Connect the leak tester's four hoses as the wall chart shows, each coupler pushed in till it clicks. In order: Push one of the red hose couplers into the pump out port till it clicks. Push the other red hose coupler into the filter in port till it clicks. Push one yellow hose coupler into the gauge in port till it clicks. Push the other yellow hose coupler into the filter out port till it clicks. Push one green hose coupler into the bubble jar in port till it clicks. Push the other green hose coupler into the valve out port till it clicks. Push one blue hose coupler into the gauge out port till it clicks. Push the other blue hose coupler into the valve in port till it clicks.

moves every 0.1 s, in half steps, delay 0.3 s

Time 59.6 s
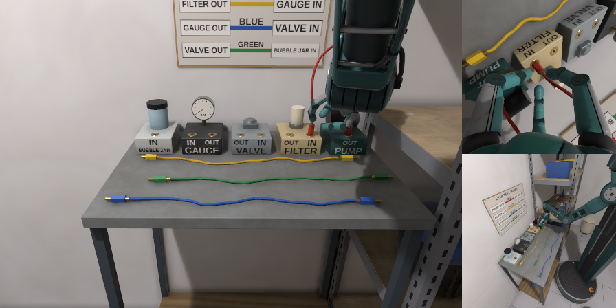C527 R558570442460577550451436560028t500478652i519511652m480511652e547527366

R387530482498542534500
R391526485492540537500
R398522486487536538500
R402518490483534538500
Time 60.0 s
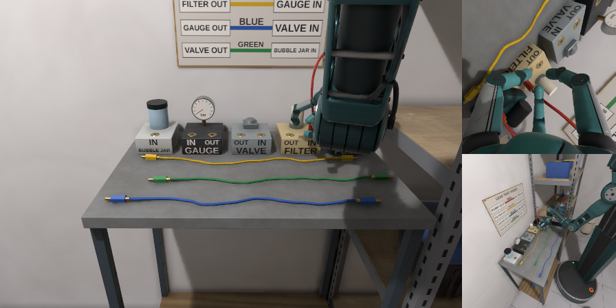C527 R543573436463567564477427564028t500478652i519511652m480511652e540537352

R408516491479534539500
R414514492477534539500
R421512494476534537500
R425510495474534537500
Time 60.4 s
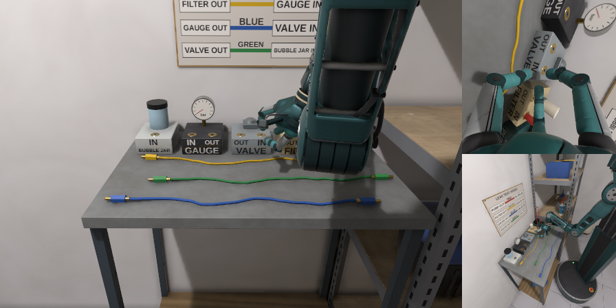C527 R522577434463564567516433573028t500478652i519511652m480511652e533542345

R429506495474532535500
R431506496474532535500
R435506496472534536500
R439504495470534534500
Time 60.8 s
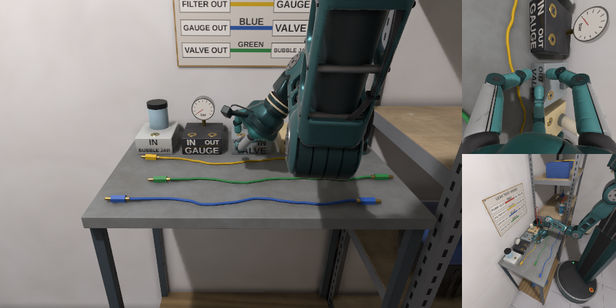C527 R505579432462566565550456574028t500478652i519511652m480511652e529543343

R441502495470532534500
R443502497472532532500
R447502496470534532500
R449500496470534532500
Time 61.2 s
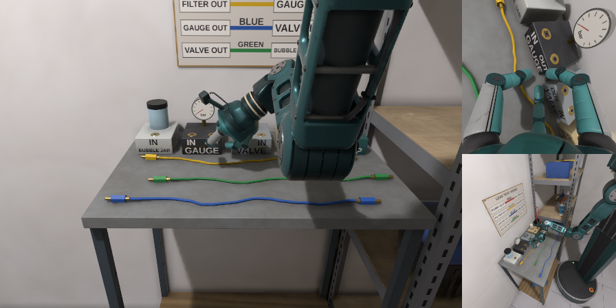C527 R491580431461570560575486565028t500478652i519511652m480511652e526543342

R451500498469534530500
R453500498469534530500t500502500i498499500m501499500
R456500499469534530500t500504500i496498500m503498500
R458500499469534528500
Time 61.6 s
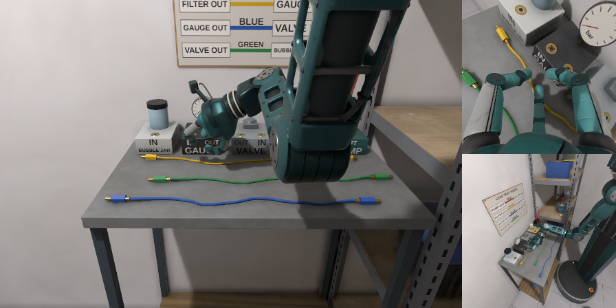C527 R479581430459574554588517543028t500478652i519511652m480511652e524543341

R460500499469534528500t500504500i496498500m503498500
R464500498467536528500m503498500
R468502500467536526500t500503499i496498498m503498499
R468502500467534526500t500501500i499499500m501500500
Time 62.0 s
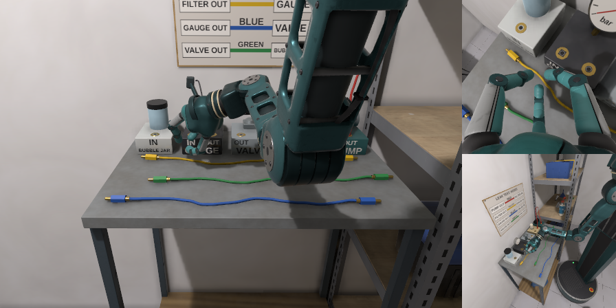C527 R470581430456577547589543513021t500481652i516509652m483510652e522543340

R472504501467534524500t500501499i498499499m502499499
R476506503469534524500t500505498i494496497m506496497
R482510504476528519500t500499500i500500501m500500501
R491516507483520512500t500503499i496498498m504498498
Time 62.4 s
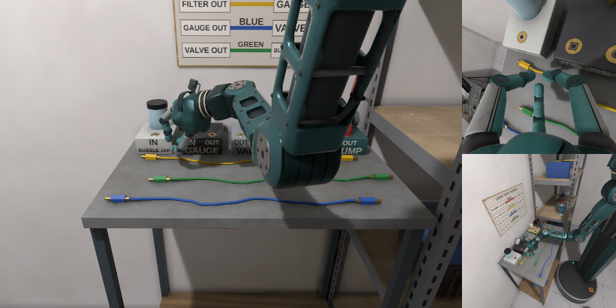C527 R463581430452578539578559478015t500484652i513508652m485508652e520544339

R495528511t500497502i504502502m497502502
R497540512
R499536510500500500500
R500524504
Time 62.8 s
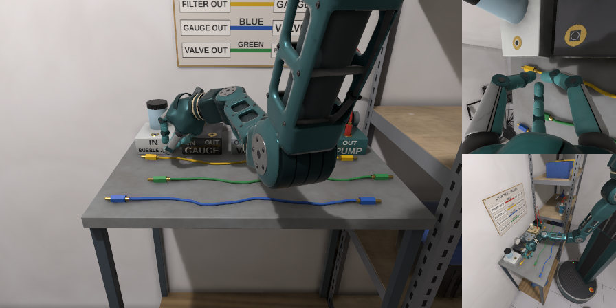C527 R459584431449579535565562455009t500486651i510506651m488507651e519543340

R501512492
R502504480
R501502474
R501502474
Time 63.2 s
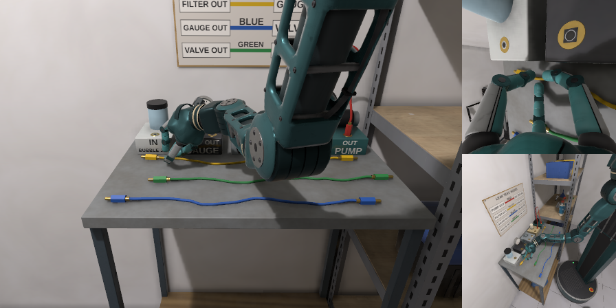C527 R459591433449579535565562455015t500484652i514508652m486508652e518542342

R499500474
R499498476i501500501
R500488486
R499472494500498500500t500497500i504502501m497502500
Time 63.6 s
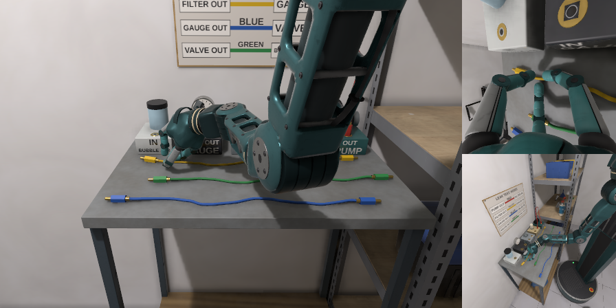C527 R459591427449579535565562455015t500484652i514508652m486508652e519544338

R498450500500488500500t500494500i506503500m495503500
R497436504498474500500i505503500
R495436509496460499500
R491446507496450497500
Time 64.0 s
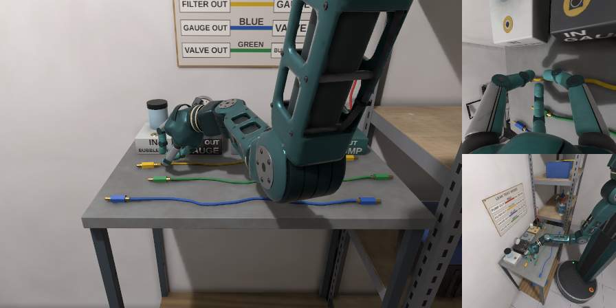C527 R459587425449579534565562456019t500482653i516509653m485509652e520545334

R489472507498444496500
R489502507499446494500
R489526505500456496500
R488538503501470496500
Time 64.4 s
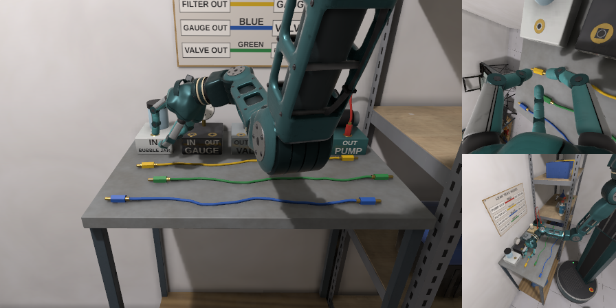C527 R457575425443580517577560477028t500478653i520511653m481511652e519542345

R492528501502486498500
hold
hold
hold
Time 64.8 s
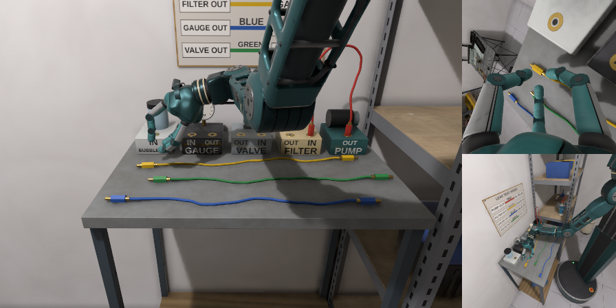C527 R455580426443582501582557500028t500478653i520511653m481511652e516534361

R485516494500498496500
R470532488499496494500
R466538486499496494500
R475534491499496494500
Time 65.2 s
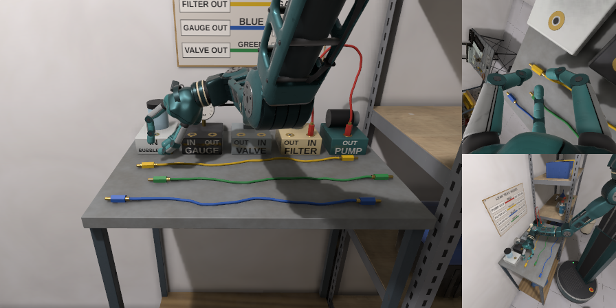C527 R455581426443582501582557500028t500478653i520511653m481511652e516533362

R483526494
R492518499502500498500t500503500i497498499m502499500
R496512499t500505500i495497499m504498500
R498506500t500505500i495497500
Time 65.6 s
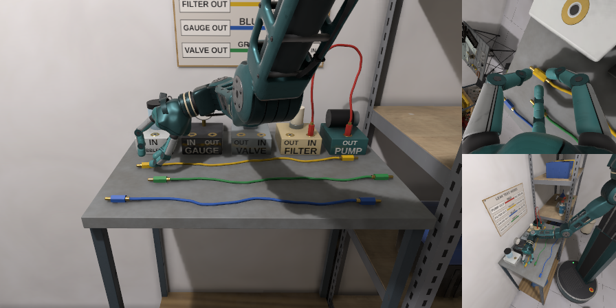C527 R449589423447585498585553502028t500478653i520511653m481511652e512531363

Rt500505500i496498500m504498500
R500502500t500505500i496498500m504498500
R500504500t500505500i495497500m504498500
Rt500505500i499500500m499500500
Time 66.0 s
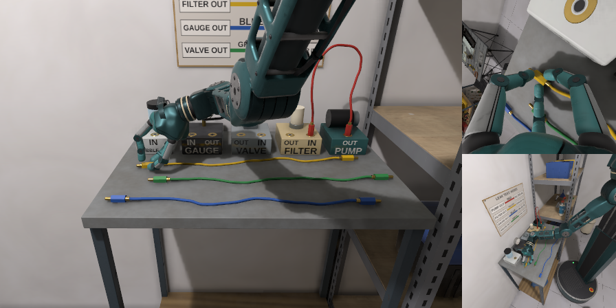C527 R448591423447585499585553502019t500483653i516509653m484509652e511530364

R500504500t500505500
Rt500505500
R500504498t500504498i493496497m506496498
R500502498t500505497i491495496m509495497
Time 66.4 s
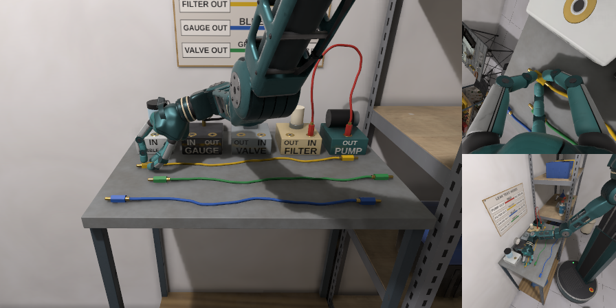C527 R448591423447585499585553502013t500488653i514508653m485508653e511530365

R502500500
R502496500t500504498i492496497m507496497
R500494500t500502499
R500492498t500502499i493496496m507496496
R498490498t500502499i492495496m508495496
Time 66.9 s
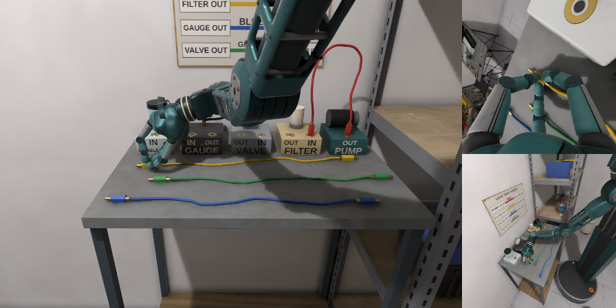C527 R448591423447585499585553502007t500493651i511507652m487507652e511530364

R500490500t500503499i490495495m509495495
Rt500503498i489494494m510494494
Rt500503498i488493493m511494494
Rt500504498m512493493
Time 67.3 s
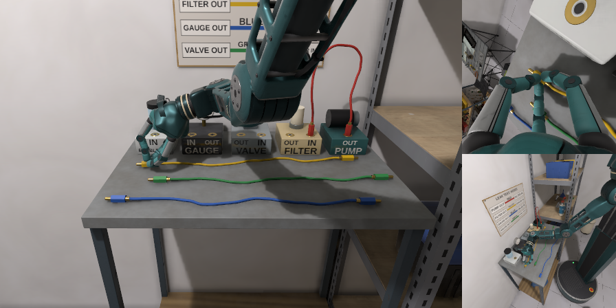C527 R448589423447585499585553502004t500495650i511506652m488507652e511531363

R500488502501498496500t500504498i486492492m513492492
R500470504505494489500i485491491m514492492
R503462506510490483500t500505497i484491490m515491491
R505466507515488476500t500506496i483490489m516491490
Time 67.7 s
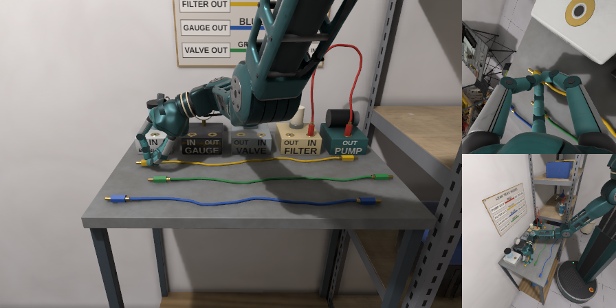C527 R448589423447585499585553502003t500497649i511506652m488507652e512531363

R505472511517486472500i482490488m517490489
R508476515516484470500t500507496i481489487m518489488
R510480515514484470500m519489487
R510482515517484472500t500507495i479488485m520488486
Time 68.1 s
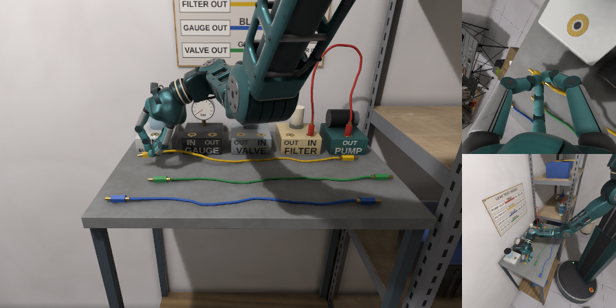C527 R449582424458591502590542511002t500498649i511506652m488507652e510531363

R512484515517484472500t500508495m521488486
R512484515516484470500i477487484m522487485
R512484515516484470500t500508495i477487483m523487484
R512486515517484472500
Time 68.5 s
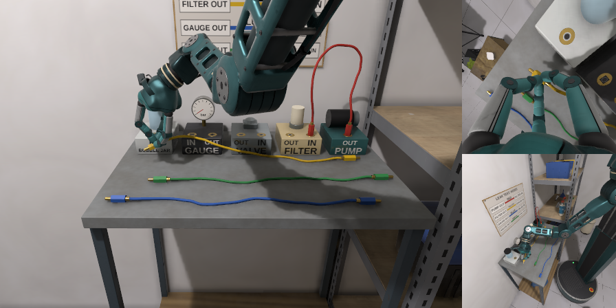C527 R451578428477597509595520525001t500499648i511506652m488507652e506528365

R514486516517484472500t500508495
R516488516517484472500
R516486516519484472500
R516488514519484472500
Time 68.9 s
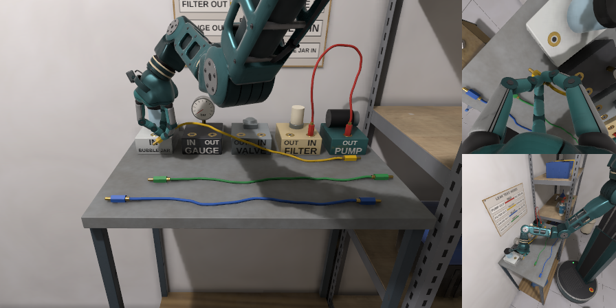C527 R455575431496598520593496538001t500500647i511506652m488507652e501525367

R516488514519484472500
R516488514517484472500
R516488516517486472500
R516490514519486472500
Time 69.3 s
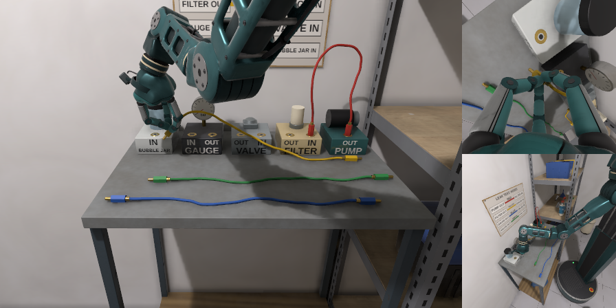C527 R459572435513593533584472546001t500500647i511506652m488507652e497524367

R518492514519484472500
R518492514519484472500
R518494514519484472500
R516496512519484472500
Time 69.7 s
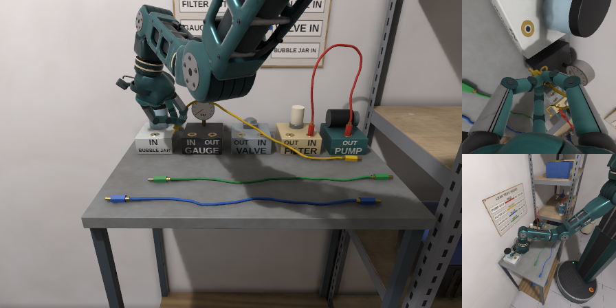C527 R463570439527584547571450550001t500500647i511506652m488507652e494523365

R516500512519484472500
R516504512519486472500
R511512507515488478500
R506518503512492484500
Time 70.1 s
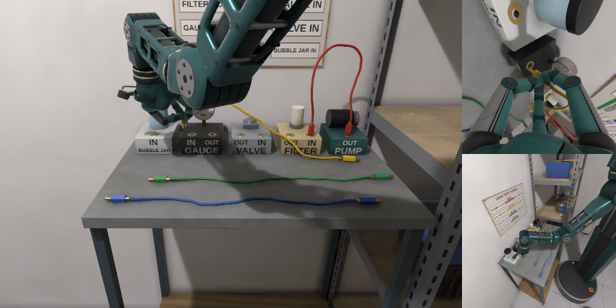C527 R467568442536570561552430549001t500500647i511506652m488507652e493525362

R504516501507496491500
hold
hold
hold
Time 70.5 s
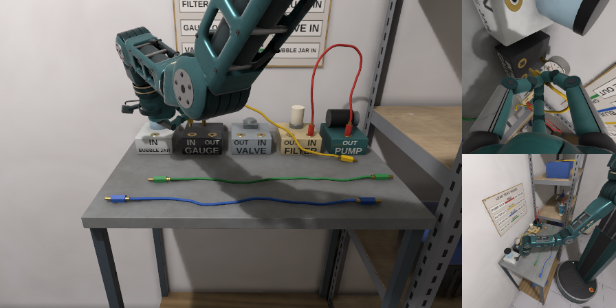C527 R469570444541556572536418544001t500500647i511506652m488507652e492527359

hold
hold
hold
hold
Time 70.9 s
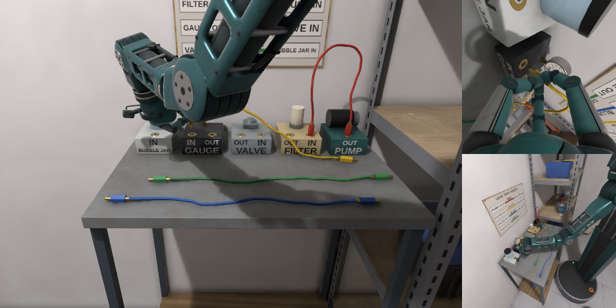C527 R469571444541555573534417543001t500500647i511506652m488507652e492528358

R496508497500498498500
R491514495500498496500
R494516497
R498512500
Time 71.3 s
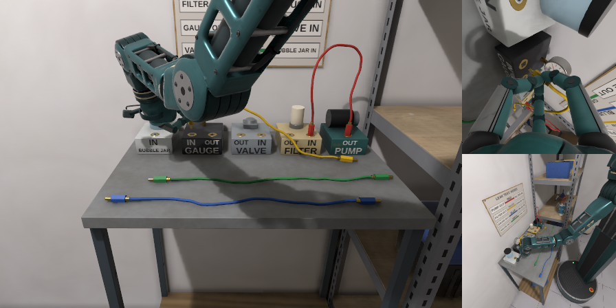C527 R469571444541555573534417543001t500500647i511506652m488507652e492528358

R502510502498498500500
R504508503
R506506503500500500500
R506504501
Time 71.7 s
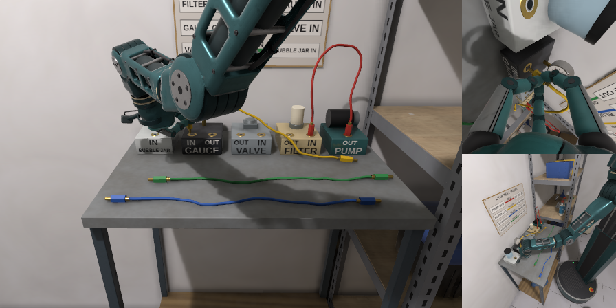C527 R468574444542554573532416544001t500500647i511506652m488507652e491527358

R506502501
R504502501
R502504502
R500506500
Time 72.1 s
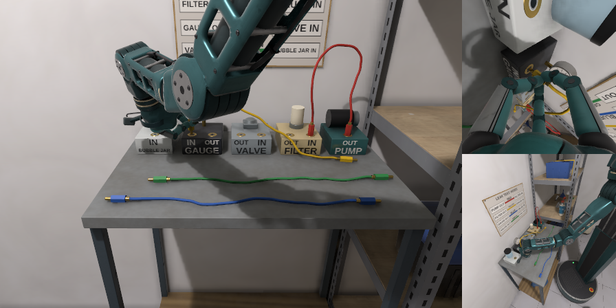C527 R469575444541555573532416544001t500500647i511506652m488507652e492527358

hold
R498504500
hold
hold
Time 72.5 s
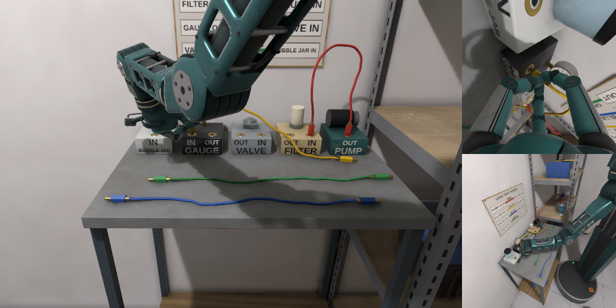C527 R470576445541555573532416544001t500500647i511506652m488507652e492527358

R500510500t500506496i478487484m521488485
R500516500t500504497i480489486m519489487
R500520500t500503498i482490488m517490489
R500518500t500502499i483490489m517490490
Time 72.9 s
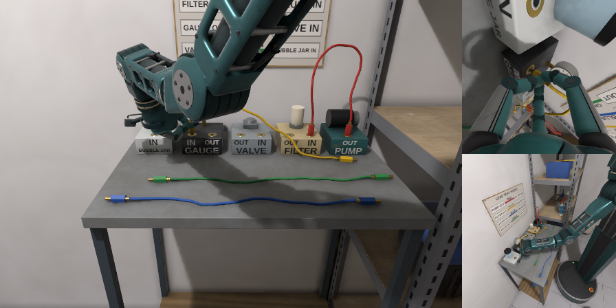C527 R470576445541554573532416544001t500500647i511506652m488507652e492527358

R500510500t500497501i488493492m512493493
R500504500t500489504i497498497m504498497
R500502500t500484505i504502500m497502500
R500500500t500485505i505503501m496502501
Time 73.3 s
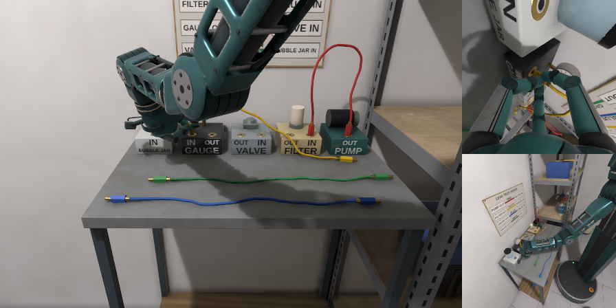C527 R469577445542554573532416544001t500500646i511506652m488507652e492527359

R500498500i505503501m496502501
R500494502498500500500m498501501
R502488504489498505500i501500500
R505484505477498511500
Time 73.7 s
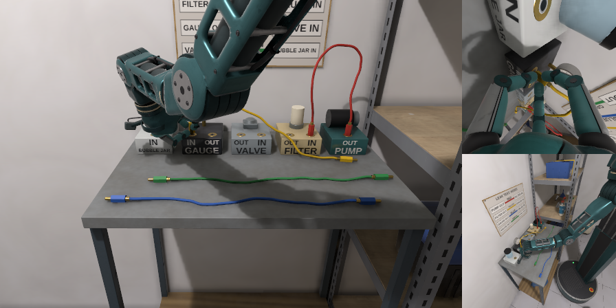C527 R469578444541555573532416544013t500486652i513508652m486508652e492527358

R505480507471498514500
R505480509469498514500
R505482509469496514500
R505484509471496514500
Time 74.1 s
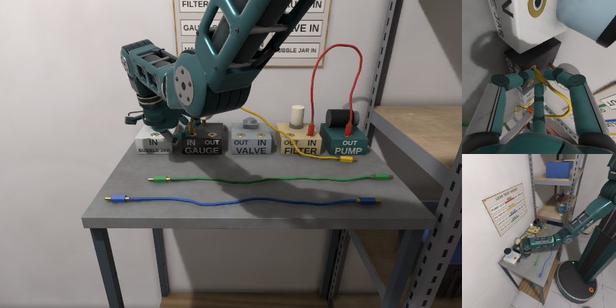C527 R470576445539562568535422551020t500482653i516509653m484509653e493526361

R505486507471498514500
R505488507471498512500
R504492503483498506500
R502496502494500503500
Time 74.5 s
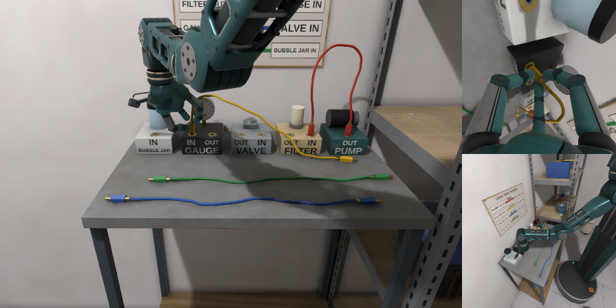C527 R471573446530579554540438567019t500482653i516509652m484509653e494519370

hold
Rt500503500i498499500m503498500
Rt500506500i496498500m505497500
Ri496498500
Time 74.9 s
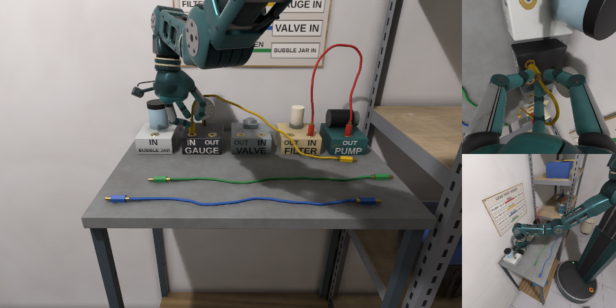C527 R471571447525587544543450575019t500482653i516509652m484509653e495513376

R500502500t500506500i495497500m505497500
Ri495497500m505497500
Rt500500499i495497500m506497499
Rt500499499i495497500m507496499
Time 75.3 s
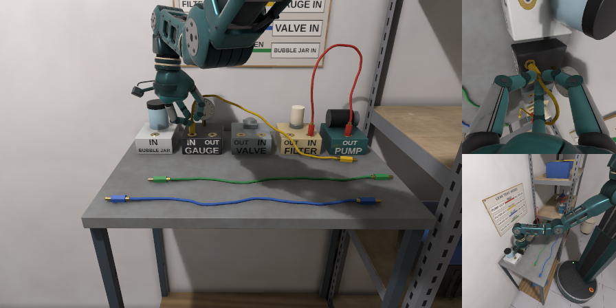C527 R471571447525586544543450575011t500487653i513507653m488507653e495513376

Ri499499499m506497498
Rt500506498i494496496m508495495
Rt500508497i492495494m511494493
hold
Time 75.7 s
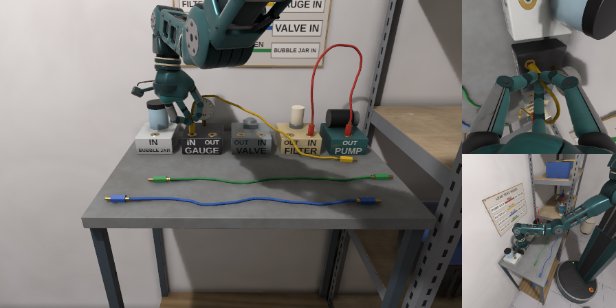C527 R471571447525586544543450575007t500488652i509505654m489506654e495513376

hold
hold
hold
R500504500
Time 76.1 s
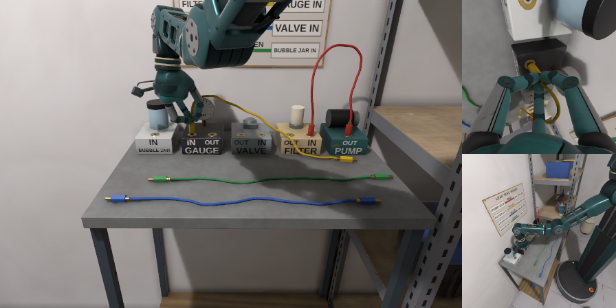C527 R471571447525586544543450575003t500491651i509505653m490506654e495513376

R500508500
R500512498
R500516498
R500520498
R500524500
R502528500
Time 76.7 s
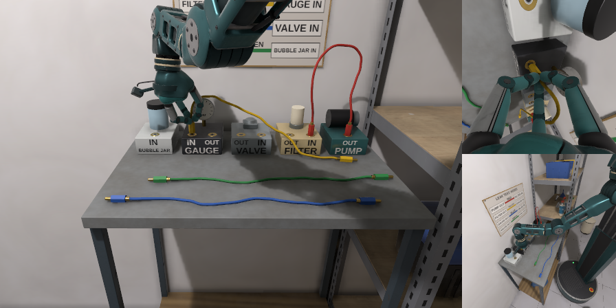C527 R471571446525586544543450575003t500492651i509505652m490506653e495513376

R504530500
R504534500
R504534501496500499500
R502528504t500500501i489494495m511494494
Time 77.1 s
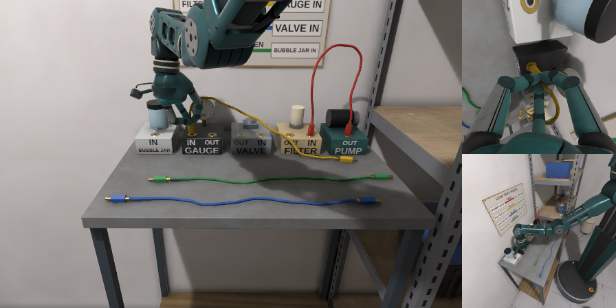C527 R470572446524586545543449574003t500493650i510506652m490506653e494513376

Rt500501501i488493495m512493494
Rt500501500i487493494m513492493
Rt500502500i486492493m514492492
Rt500502499i485492491m516491491
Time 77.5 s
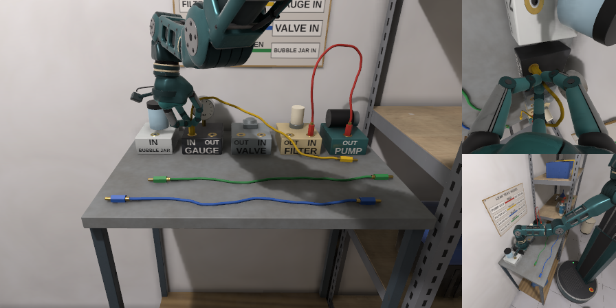C527 R471574446525586544543449575001t500496648i510506652m490506653e494513376

R502522504
R502512504t500497501i491495494m510494494
R502500504t500488503i501501498m499500498
R502492504t500482504i509505500m492505499
R502486504t500482504i510506500m490506500
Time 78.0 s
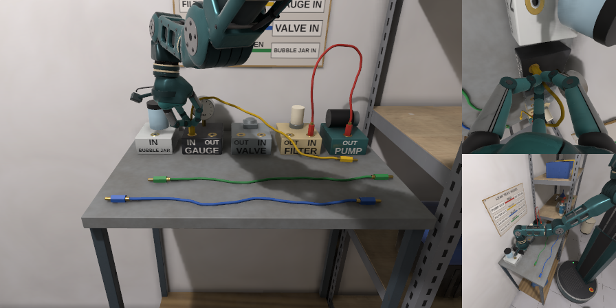C527 R470574446525586544543449575001t500497648i510506653m490506653e494513376

R502486502t500490501m490506500
R502492498t500497500i504502500m496503500
R497494492506500497500
R490496487511500495500m501499500
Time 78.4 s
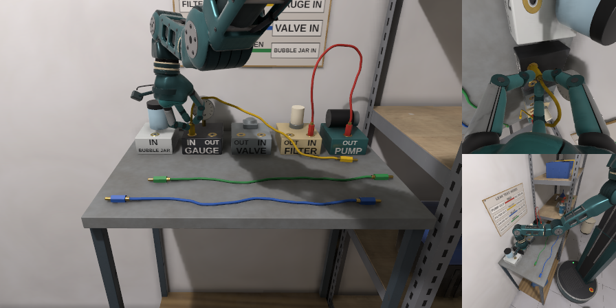C527 R471573446525587543543450575020t500481652i516509652m484509652e494514376

R483494474519500490500
R481490462524498485500
R501494456522492483500
R525500455518486482500
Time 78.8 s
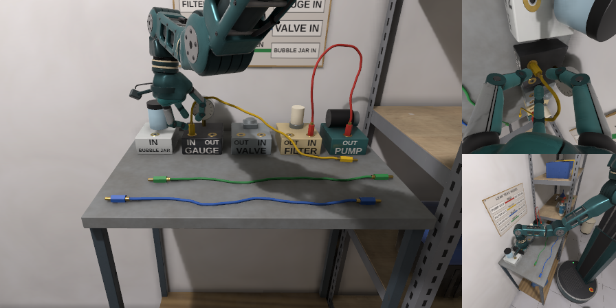C527 R470571445526584547542446573029t500478652i520511652m480512652e494516373

R559512458513476474500
R584522465508466467500
R596528474504462463500
R592524479500462464500
